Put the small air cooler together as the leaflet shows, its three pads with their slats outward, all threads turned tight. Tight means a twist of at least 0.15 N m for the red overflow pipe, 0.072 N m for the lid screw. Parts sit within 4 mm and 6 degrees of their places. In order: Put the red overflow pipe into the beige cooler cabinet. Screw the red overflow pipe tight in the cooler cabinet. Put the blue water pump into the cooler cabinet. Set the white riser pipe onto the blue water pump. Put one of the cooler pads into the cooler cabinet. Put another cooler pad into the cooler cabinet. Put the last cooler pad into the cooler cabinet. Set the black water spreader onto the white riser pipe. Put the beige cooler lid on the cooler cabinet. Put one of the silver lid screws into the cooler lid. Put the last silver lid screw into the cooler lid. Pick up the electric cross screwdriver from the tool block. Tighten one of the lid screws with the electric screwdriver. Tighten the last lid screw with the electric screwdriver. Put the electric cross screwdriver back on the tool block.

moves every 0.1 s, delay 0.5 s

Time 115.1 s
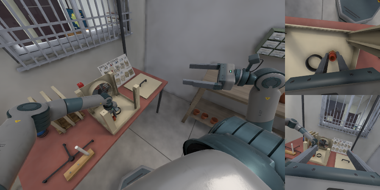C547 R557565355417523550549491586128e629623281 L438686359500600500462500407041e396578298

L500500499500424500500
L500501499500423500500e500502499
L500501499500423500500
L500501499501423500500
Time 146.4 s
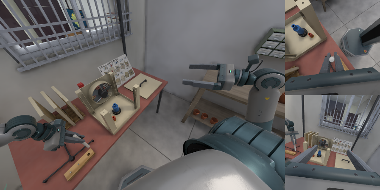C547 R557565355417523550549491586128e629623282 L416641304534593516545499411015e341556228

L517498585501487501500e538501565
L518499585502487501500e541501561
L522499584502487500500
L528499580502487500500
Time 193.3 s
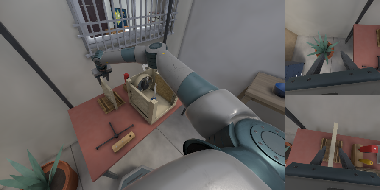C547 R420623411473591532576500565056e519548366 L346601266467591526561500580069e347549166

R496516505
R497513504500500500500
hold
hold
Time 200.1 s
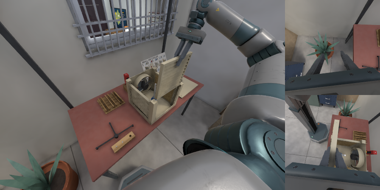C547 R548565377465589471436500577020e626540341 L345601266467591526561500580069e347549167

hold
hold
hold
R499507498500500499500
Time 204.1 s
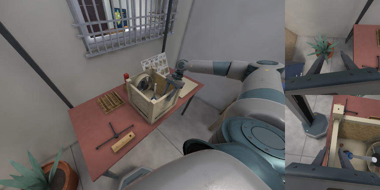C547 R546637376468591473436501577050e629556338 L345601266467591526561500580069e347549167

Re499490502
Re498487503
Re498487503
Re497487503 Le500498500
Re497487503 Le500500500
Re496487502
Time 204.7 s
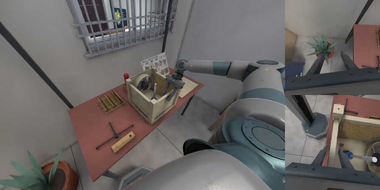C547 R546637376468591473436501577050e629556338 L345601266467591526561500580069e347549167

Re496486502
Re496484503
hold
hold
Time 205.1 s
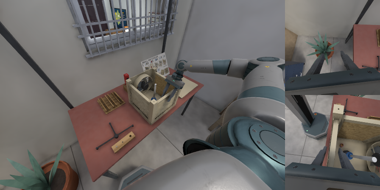C547 R546638376468591473436501577050e628553339 L345602266466591526561500580069e347549167

hold
hold
hold
R504492502
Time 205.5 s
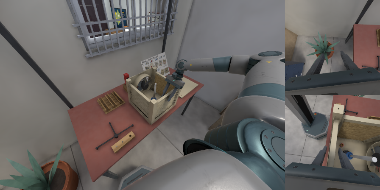C547 R546637376468591473436501577050e627547340 L345601266467591526561500580069e347549167

R507482505e507503494
R507466506e508500492
R503454504e508496492
R486447494501501500500e502490497
R466445482e494484504
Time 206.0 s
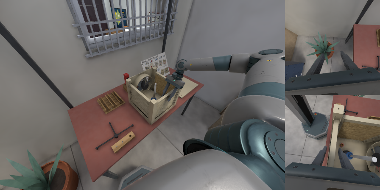C547 R547637376468591473436501577050e627546341 L345601266467591526561500580069e347549167

R449447471
R440452465500501499500
R434465461
R430480459500501500497e465479527
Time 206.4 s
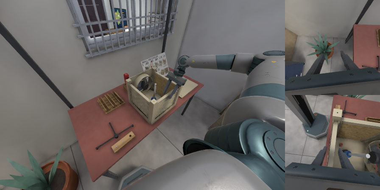C547 R548629378468591473436500577050e629546339 L345601266467591526561500580069e347549167

R429501458500501500500e457480531
R428517458
R430531459500501501500
R431539459500501501496
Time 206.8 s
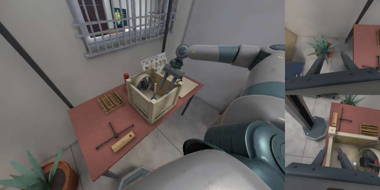C547 R535612371468591474437500578050e626541340 L345600266467591526561500580069e347549167

R433543460500502501500e434501535
R434545461e427502533
R435548462e424508531
R437551463500501501500e419516527
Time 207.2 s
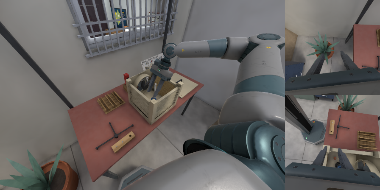C547 R513609359469592475438500579047e614534350 L345601266466591526561500580069e347549167

R439556465e419524523
R443560467500501501497
R446565469501501501500
R450568470501502501500
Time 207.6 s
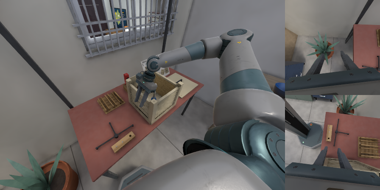C547 R492621347469592476439500580043e594534361 L345601266466591526561500580069e347549167

R453571472e430550502
R456572474
R459570477501501501500
R464565479
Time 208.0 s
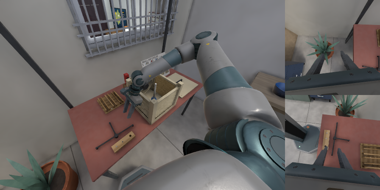C547 R473637336469592476440501580042e569539369 L346600266467591526561500580069e347549167

R471553484501501500500
R479540488
R488525493
hold
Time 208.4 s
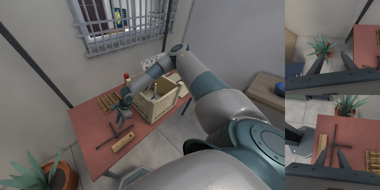C547 R458658328469592477441501581040e547553371 L346600266466591526561500580069e347549167

hold
hold
hold
hold
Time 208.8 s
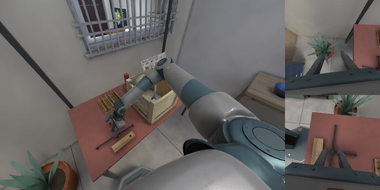C547 R447675322469592477442500581040e533568368 L346601266467591526561500580069e347549167

hold
hold
R501501500
hold
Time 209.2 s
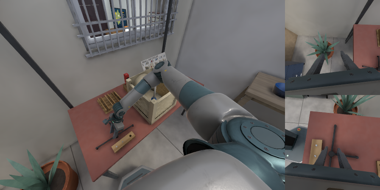C547 R446678321469592478442500581040e532571367 L346601266467591526561500580069e347549167

hold
R499507498e497502499
R496514496500501501500e494508497
R494521493
R493523493
R494520494
R496517496
R496513496
R497511497
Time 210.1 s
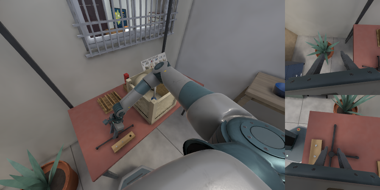C547 R445680321469592478442500581040e531572367 L346601266467591526561500580069e347549167

R498508498
hold
hold
R501501499500500500460
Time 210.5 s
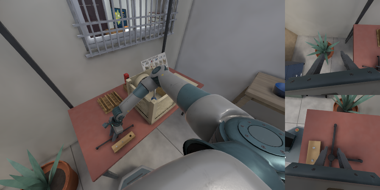C547 R443686319468592478443500582040e528577365 L346601266467591526561500580069e347549167

hold
hold
hold
hold
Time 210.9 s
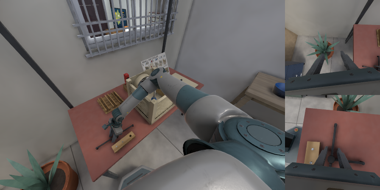C547 R442689318468592478443500582040e527580364 L346601266467591526561500580069e347549167

hold
R501490500500501500500
R502478502500503500500
R506464507500510500500e516479509
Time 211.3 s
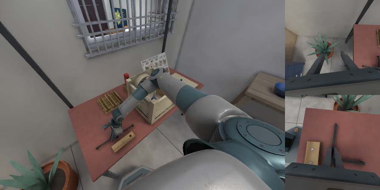C547 R442689318468592478443500582009e527580364 L346601266467591526561500580069e347549167

R511455513500519500500e528479511
R516446518500527500500e539479512
R520440523500533500500e544480511
R521436525500536500500e544478510
R522435526500537500500e539475508
R523434526500538500500e535472507
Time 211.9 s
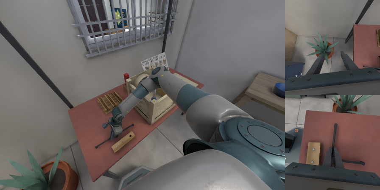C547 R443684319467592479445500584009e529577365 L346601266467591526561500580069e347549167

R523434526500538500500e529472505
R524434526500538500500e524469504
R525435526500538500500e520467503
R527437527500538500500e517463502
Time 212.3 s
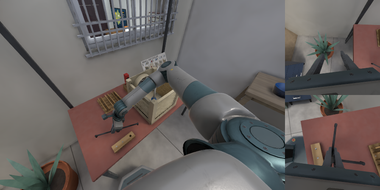C547 R448666325463592490474500597009e541571369 L346601266467591526561500579069e347549167

R529440529500538500500e516464501
R533447532500538499500e519465500
R537453536500538499500e524468499
R543462541500538499500e529473497
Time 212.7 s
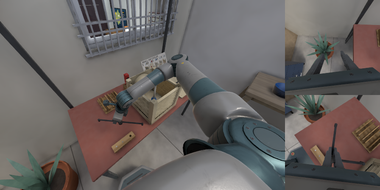C547 R455645333461592506515500599009e552562370 L346601266467591526561500580069e347549167

R547469545500538499500e535478496
R552475548500538499500e539484494
R554479550500538499500e538485492
R555481551500538499500
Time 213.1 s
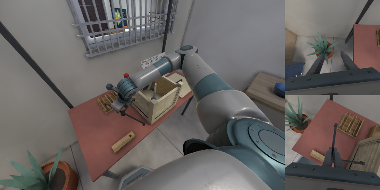C547 R463626343466592521553501584009e558551371 L346601266467591526561500580069e347549167

R556481551501538499500
R556482550501538499500
R556483549500538499500e532491490
R556487549500538500500e529494490
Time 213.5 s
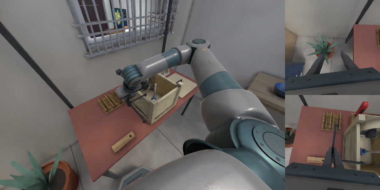C547 R477616356478592532583501556009e568545370 L346601266467591526561500580069e347549167

R555492548500538500500e526497491
R555501547501538499500e521503493
R555509546501538499500e518507494
R553518545501538499500e513510496
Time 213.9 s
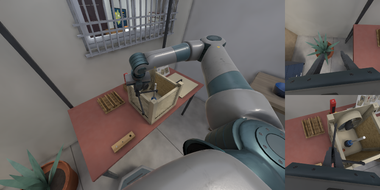C547 R494609372493592538598500518009e581541367 L346600266467591526561500579069e347549167

R552524544501537499500e510512497
R547526540500534500500e507512498
R542525535501530500500
R533520527501524500500
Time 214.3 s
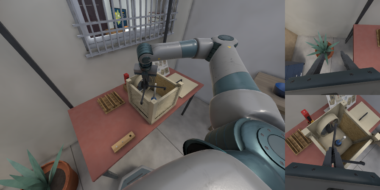C547 R511606388509593537597500477009e590540364 L345601266467591526561500580069e347549167

R525515519501518500500
R515509511
hold
hold
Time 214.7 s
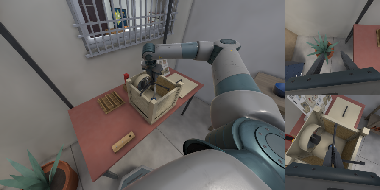C547 R526612402523592530580499441009e593544362 L345601266467591526561500580069e347549167

hold
hold
hold
hold
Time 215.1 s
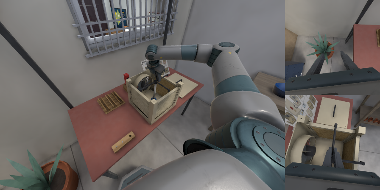C547 R535617409529592524565500424009e595546362 L346601266467591526561500580069e347549166

R500500499
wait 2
R500501499
R500503500500501499500
R501506500
R501508500
R501508500
R501508500
R501508499
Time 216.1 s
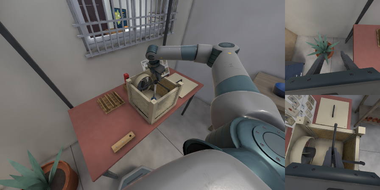C547 R536618410530592524564500423009e595547362 L345601266467591526561500580069e347549167

R501509499
R500509499
R500508499
R500508499
